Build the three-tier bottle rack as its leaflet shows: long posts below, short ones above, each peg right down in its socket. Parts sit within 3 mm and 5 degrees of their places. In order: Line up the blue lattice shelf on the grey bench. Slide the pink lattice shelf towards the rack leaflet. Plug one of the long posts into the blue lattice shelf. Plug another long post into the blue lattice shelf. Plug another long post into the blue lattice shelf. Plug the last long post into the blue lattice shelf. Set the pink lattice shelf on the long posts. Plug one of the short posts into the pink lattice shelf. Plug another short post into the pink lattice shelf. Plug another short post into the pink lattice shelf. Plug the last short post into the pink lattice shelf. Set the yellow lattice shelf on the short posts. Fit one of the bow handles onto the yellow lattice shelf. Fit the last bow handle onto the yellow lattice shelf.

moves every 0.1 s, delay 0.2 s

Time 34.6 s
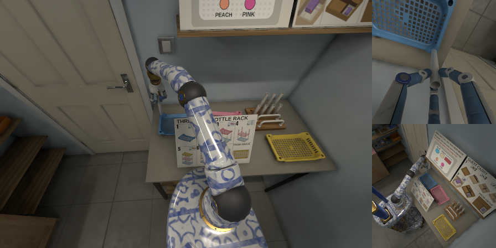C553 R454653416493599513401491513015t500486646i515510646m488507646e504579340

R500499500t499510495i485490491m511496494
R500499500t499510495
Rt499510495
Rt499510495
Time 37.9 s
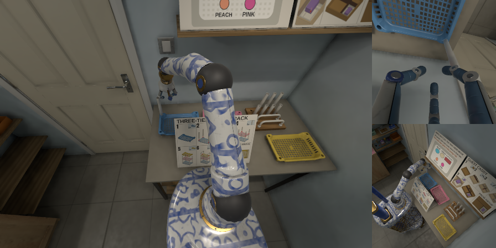C553 R470642416485591538405477520037t500473646i523514647m477514646e519555327

R523500500510504505500
R515500499507503503500
R508500500503502501500
hold
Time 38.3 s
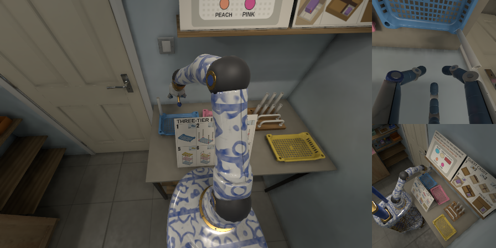C553 R482642417481581556409464522037t500473646i523514647m477514646e523547319

hold
hold
B500499500
B499493500
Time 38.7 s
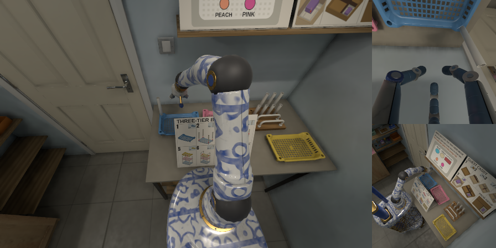C553 R484642417482579558410462523037t500473646i523514647m477514646e523546318

B499483500
B498473500
B497464500
B497457500
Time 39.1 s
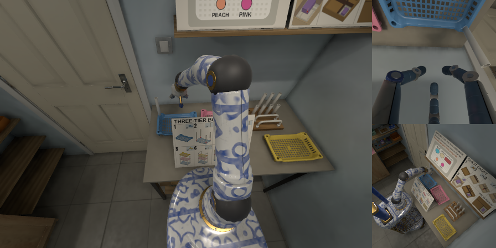C553 R484642417482579558410463523037t500473646i523514647m477514646e522546318

B496452500
R501500500 B496450500
B496449500
B496450500
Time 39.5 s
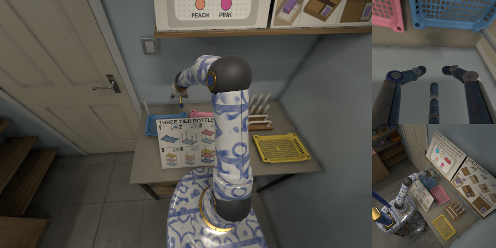C553 R484642417482579558410463523037t500473646i523514647m477514646e520546317

B496455500
B497462500
B498471500
B499481500
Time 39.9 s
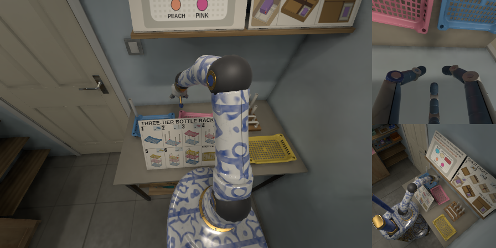C553 R484642417482579558410462523037t500473646i523514647m477514646e520546318

B499492500
hold
hold
hold
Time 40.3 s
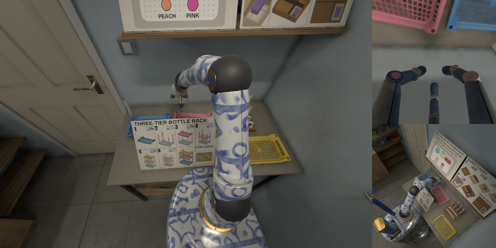C553 R484642417482579558410462523037t500473646i523514647m477514646e523546318

hold
hold
R510498500500502500500
R522495501501504500500
